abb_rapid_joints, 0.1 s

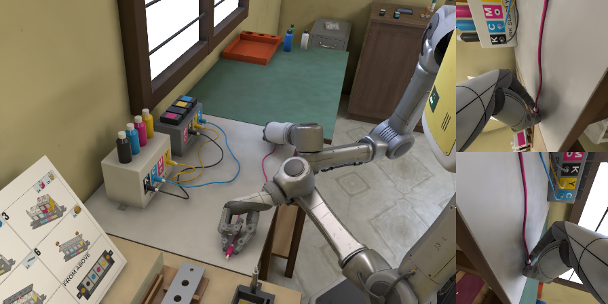R joints 2 13 -37 105 -52 -98 17, 468 -299 12, -10 -82 -57, 99 -13 0, 3, tips 16 37 135, 17 64 137, 7 47 80, -11 44 71. L joints 13 14 -50 99 -44 -96 19, 534 202 13, 11 81 -57, -99 13 -1, 0, tips 17 -39 134, 18 -63 136, 7 -47 77, -11 -44 69. Torso joints 754. Base. Camera 451 813 727, 14 -80 -58, -98 -20 4
T_ROB_R: MoveAbsJ [1.8,12.8,-36.7,105.0,-52.5,-97.6,16.9], vmax, fine, tool0;
T_ROB_R: g_MoveTo 2.7;
T_ROB_R: Set_thumb [16.2,36.7,135.2];
T_ROB_R: Set_index [16.7,64.2,136.8];
T_ROB_R: Set_middle [6.8,47.0,80.2];
T_ROB_R: Set_ring [-10.7,43.5,71.1];
T_ROB_L: MoveAbsJ [13.4,13.8,-49.7,98.9,-44.5,-96.5,19.5], vmax, fine, tool0;
T_ROB_L: g_MoveTo 0.0;
T_ROB_L: Set_thumb [16.6,-38.7,134.4];
T_ROB_L: Set_index [17.7,-62.7,136.1];
T_ROB_L: Set_middle [6.8,-46.8,77.4];
T_ROB_L: Set_ring [-10.6,-43.5,68.6];
Set_torso [754.1];
Set_base [0.0,0.0,0.0];

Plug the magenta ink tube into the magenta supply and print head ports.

T_ROB_R: MoveAbsJ [1.7,12.8,-36.6,105.0,-52.2,-97.5,16.9], vmax, fine, tool0;
T_ROB_R: g_MoveTo 0.0;
T_ROB_R: Set_thumb [17.2,48.7,131.2];
T_ROB_R: Set_index [18.7,51.2,131.8];
T_ROB_R: Set_middle [6.8,47.5,79.7];
T_ROB_R: Set_ring [-10.7,43.5,70.1];
T_ROB_L: MoveAbsJ [13.3,13.8,-49.7,98.8,-44.2,-96.4,19.5], vmax, fine, tool0;
T_ROB_L: Set_thumb [19.2,-64.0,124.1];
T_ROB_L: Set_index [22.3,-34.7,124.1];
T_ROB_L: Set_middle [6.8,-46.8,74.4];
T_ROB_L: Set_ring [-10.6,-43.5,65.6];
Set_base [0.1,0.0,0.0];
